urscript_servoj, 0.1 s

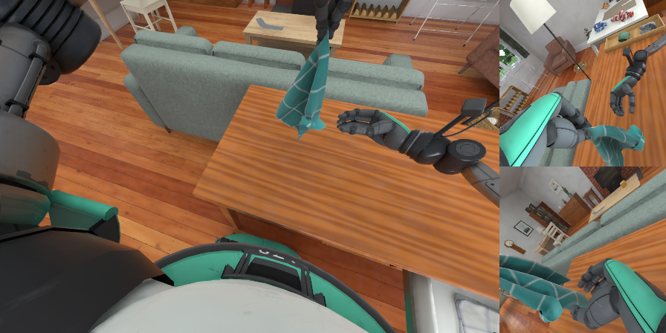R joints 22 62 -32 107 127 -28 21, 493 -134 934, -8 98 -17, 98 4 -21, 30, tips 15 24 124, 21 69 125, 4 69 125, -12 70 122, -27 72 109. L joints 102 31 -72 91 95 -70 2, 522 -19 1122, 0 -8 -100, -50 86 -7, 0, tips 14 -40 125, 21 -51 126, 4 -51 126, -13 -47 121, -27 -49 110. Torso joints 242. Base. Head 15 54. Camera 123 19 1276, 46 15 -87, 26 -97 -3
servoj([0.3756, 1.0844, -0.5525, 1.8723, 2.2217, -0.4923, 0.3678]) # right
rq_move(174) # right
set_thumb([0.015, 0.024, 0.124]) # right
set_index([0.021, 0.069, 0.125]) # right
set_middle([0.004, 0.069, 0.125]) # right
set_ring([-0.012, 0.070, 0.122]) # right
set_little([-0.027, 0.072, 0.109]) # right
servoj([1.7772, 0.5452, -1.2481, 1.5912, 1.6624, -1.2171, 0.0398]) # left
rq_move(255) # left
set_thumb([0.014, -0.040, 0.125]) # left
set_index([0.021, -0.051, 0.126]) # left
set_middle([0.004, -0.051, 0.126]) # left
set_ring([-0.013, -0.047, 0.121]) # left
set_little([-0.027, -0.049, 0.110]) # left
set_torso([0.242])
set_base([0.000, 0.000, 0.0000])
set_head([0.2627, 0.9423])

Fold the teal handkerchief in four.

servoj([0.5230, 1.1244, -0.6765, 1.8504, 2.1548, -0.5577, 0.6222]) # right
set_middle([0.004, 0.069, 0.126]) # right
set_ring([-0.013, 0.069, 0.122]) # right
set_thumb([0.017, -0.063, 0.117]) # left
set_index([0.020, -0.039, 0.121]) # left
set_middle([0.005, -0.046, 0.123]) # left
set_ring([-0.013, -0.048, 0.121]) # left
set_base([0.000, 0.000, -0.0002])
